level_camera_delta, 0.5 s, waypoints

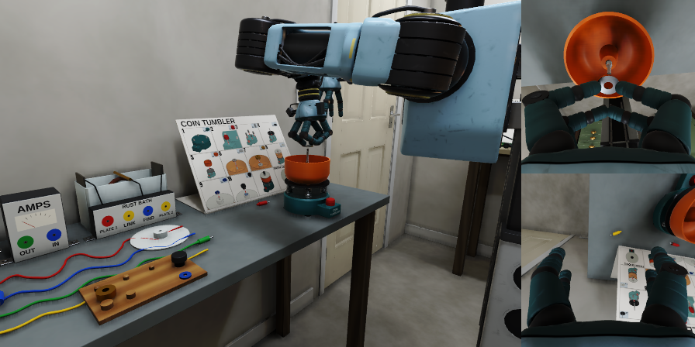R 239 49 1101, 0 100 0, -62 0 -79, 112, tips 19 -66 131, 19 66 131, -19 66 131, -19 -66 131. L 147 135 864, 9 99 -12, 80 1 60, 15, tips 19 16 109, 19 -15 109, -19 -6 109, -19 6 109. Base. Camera 321, 0 23 97, 100 1 0

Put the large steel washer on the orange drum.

R500500500500500500500 L500510502501500499486t500498499i500504498m500502498r500498498 B500500500
